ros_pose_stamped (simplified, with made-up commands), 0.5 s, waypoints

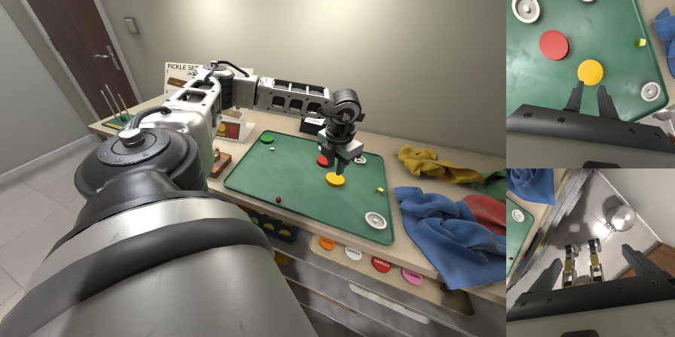R 372 -156 316, 0 0 -100, 0 -100 0, 110. L 491 321 79, 27 -1 -96, -4 -100 0, 27. Base. Head 63 42. Camera 79 74 439, 34 66 -67, 89 -46 0
right_pose: {position: {x: 0.3721, y: -0.1557, z: 0.3156}, orientation: {x: 1.000, y: 0.000, z: 0.000, w: 0.001}}
right_gripper: {position: 0.1100}
left_pose: {position: {x: 0.4911, y: 0.3206, z: 0.0793}, orientation: {x: 0.990, y: -0.017, z: 0.138, w: 0.004}}
left_gripper: {position: 0.0268}
base: {forward: 0.0000, left: 0.0000, turn_left: 0.000}
head: {pan: 1.091, tilt: 0.728}

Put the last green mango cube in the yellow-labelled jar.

right_pose: {position: {x: 0.3721, y: -0.1558, z: 0.3155}, orientation: {x: 1.000, y: 0.000, z: 0.000, w: 0.000}}
left_pose: {position: {x: 0.5941, y: 0.2220, z: 0.0534}, orientation: {x: 0.980, y: -0.098, z: 0.172, w: 0.018}}
base: {forward: -0.0002, left: 0.0000, turn_left: 0.000}
head: {pan: 1.089, tilt: 0.727}
